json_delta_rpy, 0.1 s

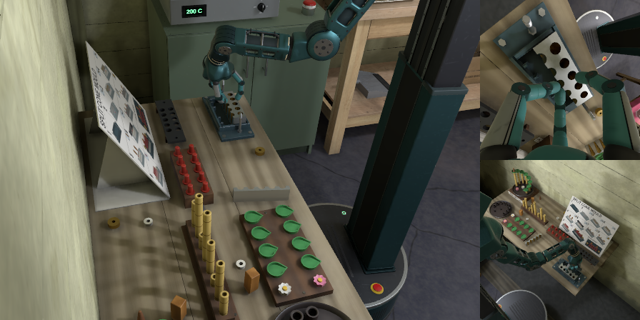R 462 -131 892, -24 -1 -97, -57 81 14, 18, tips 0 -9 147, 32 19 153, -5 3 145. Base. Camera 672 1166 1741, -16 -75 -64, -99 16 6

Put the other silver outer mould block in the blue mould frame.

{"arm": {"position": {"x": -0.2, "y": 0.0, "z": 1.5}, "grip": 0.03}}
